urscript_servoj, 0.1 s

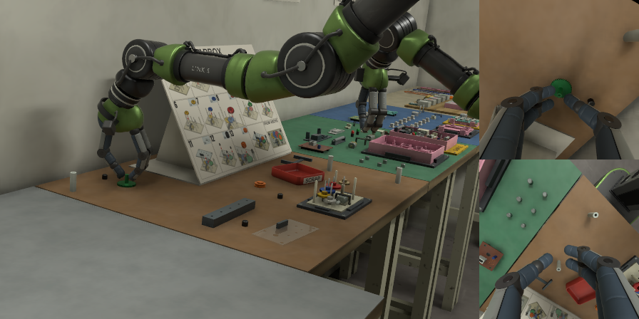R joints 4 -13 132 -25 -88 -145, 403 -289 118, 0 0 -100, -71 71 0, 18, tips 0 -18 146, 12 16 146, -12 17 147. L joints -1 35 56 -6 -57 -156, 720 196 29, -7 -16 -98, 94 31 -12, 13, tips 0 16 145, 12 -14 147, -12 -14 147. Torso joints 618. Base. Camera -87 1169 391, 48 -84 -25, -86 -51 9
servoj([0.0635, -0.2183, 2.3067, -0.4427, -1.5322, -2.5289]) # right
rq_move(219) # right
set_thumb([0.000, -0.018, 0.146]) # right
set_index([0.012, 0.016, 0.146]) # right
set_middle([-0.012, 0.017, 0.147]) # right
servoj([-0.0174, 0.6073, 0.9697, -0.1004, -0.9952, -2.7210]) # left
rq_move(229) # left
set_thumb([0.000, 0.016, 0.145]) # left
set_index([0.012, -0.014, 0.147]) # left
set_middle([-0.012, -0.014, 0.147]) # left
set_torso([0.618])
set_base([0.000, 0.000, 0.0000])

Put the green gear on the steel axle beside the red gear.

rq_move(218) # right
set_index([0.012, 0.017, 0.146]) # right
set_middle([-0.012, 0.016, 0.147]) # right
servoj([-0.0178, 0.6076, 0.9486, -0.1028, -0.9726, -2.7176]) # left
rq_move(228) # left
set_middle([-0.012, -0.015, 0.147]) # left
